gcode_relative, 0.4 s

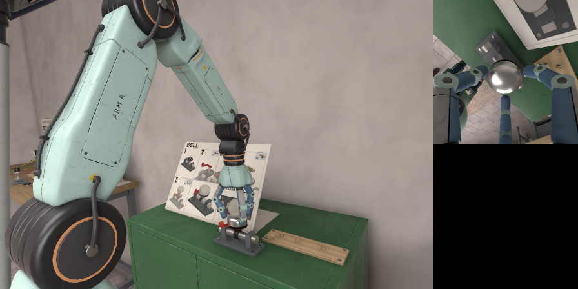R 409 17 92, 1 0 -100, 36 -93 0, 62, tips 0 -39 147, 34 20 147, -34 19 146. Base. Camera -138 -377 387, 76 63 -13, 63 -77 -7

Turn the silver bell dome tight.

G91 G1 X-0.2 Y0.1 Z-2.0 A-0.4 B-0.1 C45.2 S52.3
M100 (thumb) 0.0 5.9 0.1
M100 (index) -3.3 -2.7 -0.2
M100 (middle) 4.0 -1.8 0.0
